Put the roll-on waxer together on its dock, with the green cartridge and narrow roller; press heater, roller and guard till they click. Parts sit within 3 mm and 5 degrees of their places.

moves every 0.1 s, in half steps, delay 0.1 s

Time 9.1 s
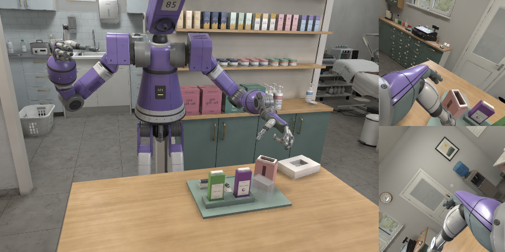C520 R409529499594503465465496406096t515488623i521606624m504606625r487607622e363594575 L583610492455557431416500555093t515507624i523399625m506399625r490460566e569598611

L478540445
L474546452
L473544460
L476538467
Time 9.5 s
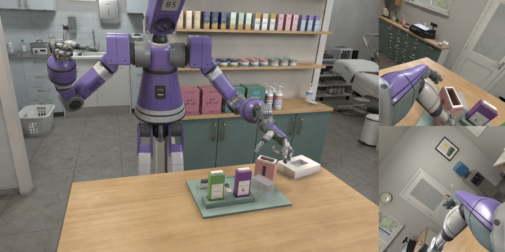C520 R409529499594503465465497406096t515488623i521606624m504606625r487607622e363594575 L577620480455557431416500554093t515507624i523399625m506399625r490460566e564603601

L482528474
L489520482500500500500
L494512491
hold
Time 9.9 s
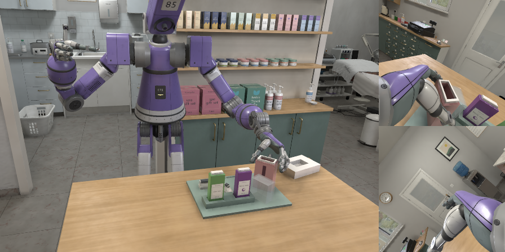C520 R409529499594503465465496406096t515488623i521606624m504606625r487607622e363594575 L575624477455557431416500555093t515507624i523399625m506399625r490460566e561605597

L500500500
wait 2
Lt500493500i500505500m500505500
hold
Lt500494500i501505500m500505500
Lt500494500i501505500m500505500
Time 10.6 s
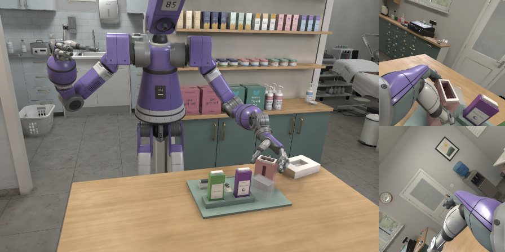C520 R409529499594503465465496406096t515488623i521606624m504606625r487607622e363594575 L575624477455557431416500555081t515500624i523405625m506404625r490460566e561605597

Lt500494500i500505500m500505500
Lt500494500i500505500m500505500
Lt500494500i500505500m500505500
Lt500499500i500505500m500505500
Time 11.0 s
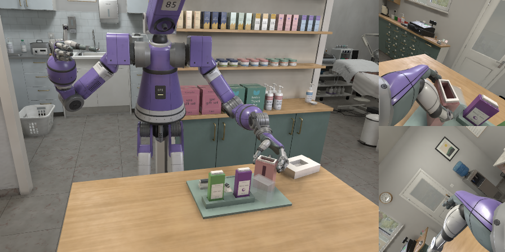C520 R409529499594503465465496406096t515488623i521606624m504606625r487607622e363594575 L575624477455557431416500555068t515494624i524411625m506410625r490460566e561605597

Li500501500m500505500
Lt500496500i500501500m500501500
Lt500488500i500503500m500502500r500500498
Lt500483499i499506500m500504499r500500497
L500492500t501484499i499507500m500506499r500500497
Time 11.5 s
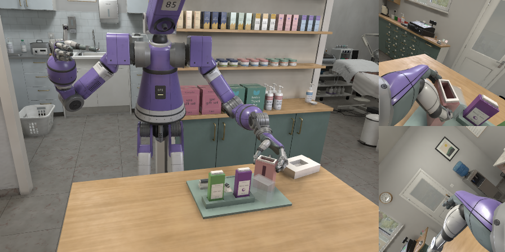C520 R409529499594503465465496406096t515488623i521606624m504606625r487607622e363594575 L575624477455557431416500555066t515493624i524412625m506412625r490460565e561605597

L500476500t501484499i499509500m500508499r500500497
L509460508498494500500m500509499r500500497
L522452523498484500500r500500497
L534458537496474499500r500500497
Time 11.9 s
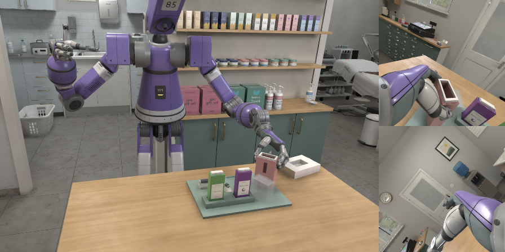C520 R409529499594503465465496406096t515488623i521606624m504606625r487607622e363594575 L576618478458557430415500552065t515492624i523412625m506412625r490460561e561606598

L542472547494468497500
L547486552494464497500i500509500m500508499r500499497
L549488552494462499500e455526520
L548488550494462499500
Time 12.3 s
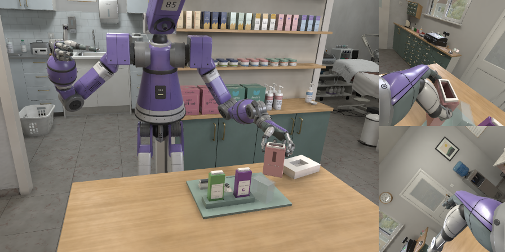C520 R409529499594503465465496406096t515488623i521606624m504606625r487607622e363594575 L587612489479554419404503526065t515492624i524412625m506412625r490459557e552611603

L546490549496464497500r500499499
L548492550496462497500
L548490550494462497500
L546492547494462497500
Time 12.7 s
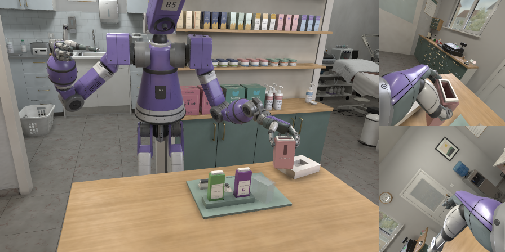C520 R409529499594503465465496406096t515488623i521606624m504606625r487607622e363594575 L597610498500552415400505503065t515492624i524412625m506412625r490458556e542616604

L546492547494462497500
L548494548494462497500e463512483
L546498545494462497500e483506493
L546504545496464499500e498500500
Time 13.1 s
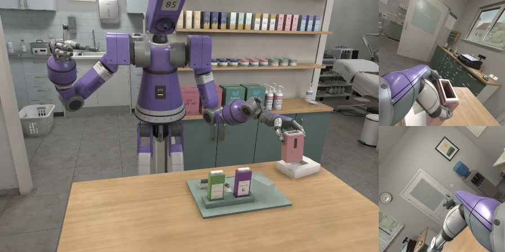C520 R409529499594503465465497406096t515488623i521606624m504606625r487607622e363595575 L608608508524549416403507476065t515492624i524412625m506412625r490458556e535618601

L541508540496468499500e506498503
L532510533496474497500e504500503
L521514520498482498500
L512510512498490500500
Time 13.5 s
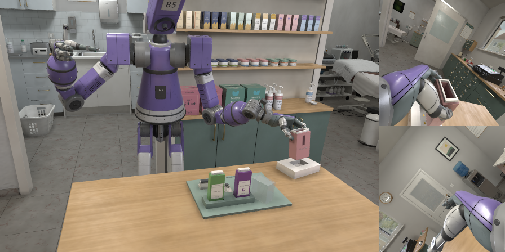C520 R409529499594503465465497406096t515488623i521606624m504606625r487607622e363595575 L617610517542546422411507455065t515492624i524412625m506412625r490458556e535618602

L505504505
Lt503484499r500499499
hold
L500500500
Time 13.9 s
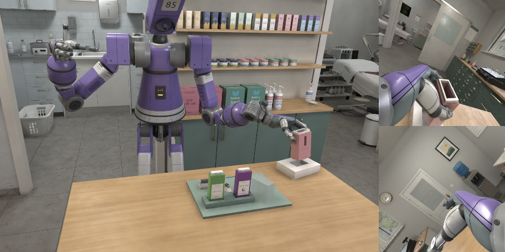C520 R409529499594503465465496406096t515488623i521606624m504606625r487607622e363594575 L618611518544545423412506453065t515492624i524412625m506412625r490457556e535618601

hold
hold
L500508500498500498500e501498506
L498516500e504498513
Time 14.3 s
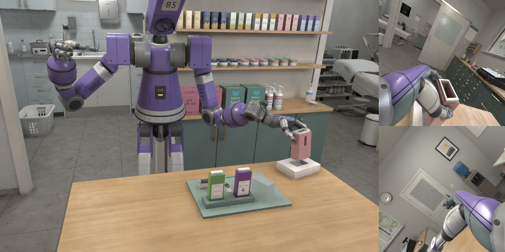C520 R409529499594503465465496406096t515488623i521606624m504606625r487607622e363594575 L618613518545545423412507453065t516492624i524412625m506412625r490457555e535618602

L498518500498500498500e507498518
L498516500e507498516
L498514500498502500500
L498512500
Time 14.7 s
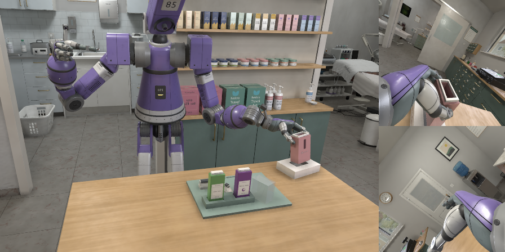C520 R409529499594503465465496406096t515488623i521606624m504606625r487607622e363594575 L618616517545544422412507453065t516492624i524412625m506412625r490457555e536618605

L498512500t500484499
L498508502
L491504502
L487502504
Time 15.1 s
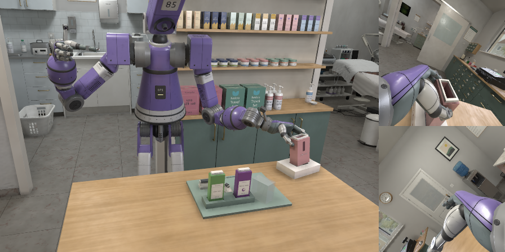C520 R409529499594503465465497406096t515488623i521606624m504606625r487607622e363594575 L617617518545543422412507454065t515492624i524412625m506412625r490457555e535618605

L494502501503498505500
L503502496508500510500
L508504491510500514500
L510506492510500514500e514496478
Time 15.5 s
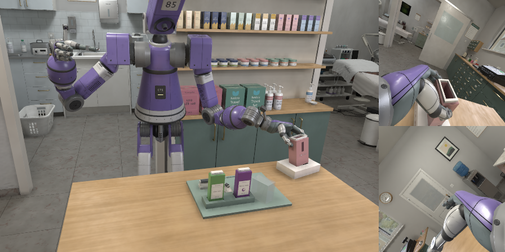C520 R409529499594503465465496406096t515488623i521606624m504606625r487607622e363594575 L617618517542549424412504453065t514492624i524412625m506412625r490457555e536618603

L510508492508500512500t503484499
L510506492506502509500
L509506496
L509504498
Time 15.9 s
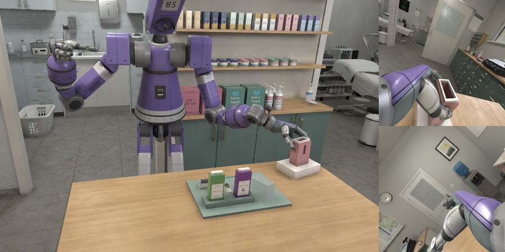C520 R409529499594503465465496406096t515488623i521606624m504606625r487607622e363594575 L619620516539555426411501454065t515492624i524412625m506412625r490457555e539617600

L504502499500500502500
hold
hold
L500502500t503480498i499511500m500510499r500500501
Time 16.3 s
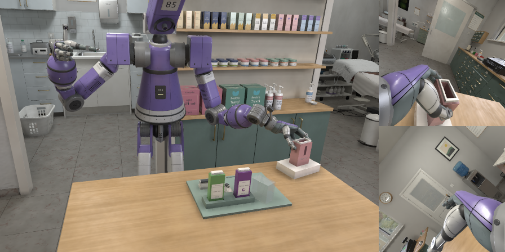C520 R409529499594503465465496406096t515488623i521606624m504606625r487607622e363594575 L619621516538556426411500454065t515492624i524412625m506412625r490457555e539617600

L500508500t504466494i498518499m500517498
L500514500t504455489i498524498m499522496
L498516502t504454488i498524497
L498518502i498525497m500523495
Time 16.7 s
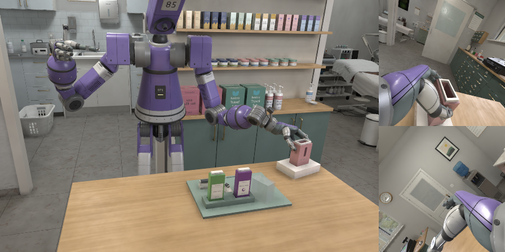C520 R409529499594503465465496406096t515488623i521606624m504606625r487607622e363594575 L619622516538555426411500454063t516491624i524413625m506413625r490457556e539617600

L498526500
L498530500m499523495
L498534500
L498536498
